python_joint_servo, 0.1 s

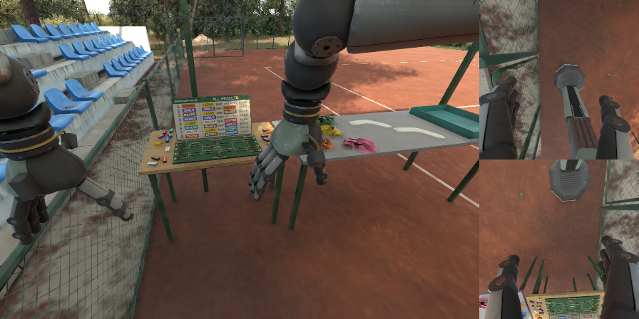R joints 152 30 -126 113 -72 48 73, 453 -177 549, 0 0 -100, 0 100 0, 126, tips 0 -75 145, 23 74 147, 0 74 147, -23 74 147. L joints 157 37 -131 118 -72 46 -110, 434 221 539, 0 0 -100, 0 -100 0, 126, tips 0 76 145, 23 -74 147, 0 -74 147, -23 -74 147. Torso joints 929. Base. Head -10 34. Camera 144 -15 834, 81 -15 -56, -18 -98 0
right.servo_j([2.660, 0.530, -2.200, 1.967, -1.248, 0.832, 1.275])
right.gripper.move(0.126)
right.move_thumb(0.000, -0.075, 0.145)
right.move_index(0.023, 0.074, 0.147)
right.move_middle(0.000, 0.074, 0.147)
right.move_ring(-0.023, 0.074, 0.147)
left.servo_j([2.732, 0.638, -2.280, 2.065, -1.257, 0.807, -1.917])
left.gripper.move(0.126)
left.move_thumb(0.000, 0.076, 0.145)
left.move_index(0.023, -0.074, 0.147)
left.move_middle(0.000, -0.074, 0.147)
left.move_ring(-0.023, -0.074, 0.147)
torso.move(0.929)
base.move(0.000, 0.000, 0.000)
head.move(-0.179, 0.592)

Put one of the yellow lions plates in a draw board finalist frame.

right.servo_j([2.661, 0.530, -2.199, 1.969, -1.248, 0.832, 1.277])
left.servo_j([2.733, 0.639, -2.279, 2.067, -1.258, 0.807, -1.916])
base.move(0.007, 0.000, 0.000)
